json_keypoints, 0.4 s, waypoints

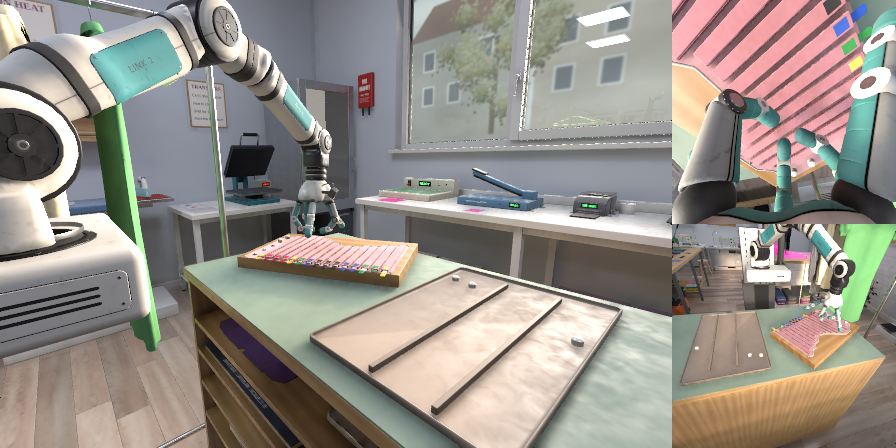R 650 257 79, -9 -4 -100, -45 89 0, 27, tips 0 -22 133, 113 -37 129, 13 17 133, -12 17 132, -111 -36 131. Base. Camera 108 -492 299, 62 75 -21, 77 -64 -2
{"arm": {"points": [660.5, 261.8, 198.1, 660.8, 236.0, 78.6, 639.6, 277.9, 78.7], "thumb": [0.0, -21.5, 132.7], "index": [113.0, -37.0, 128.9], "middle": [12.9, 17.2, 133.2], "ring": [-12.5, 17.3, 132.4], "little": [-111.3, -36.1, 130.7]}, "base": [0.0, 0.0, 0.000]}

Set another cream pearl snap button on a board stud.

{"arm": {"points": [721.5, 117.7, 186.9, 710.7, 86.1, 69.3, 689.7, 128.5, 69.3], "thumb": [0.0, -21.7, 132.8], "index": [113.2, -37.1, 128.7], "middle": [12.9, 17.1, 133.0], "ring": [-12.1, 16.7, 132.3], "little": [-113.5, -37.1, 128.3]}, "base": [0.0, 0.1, 0.000]}
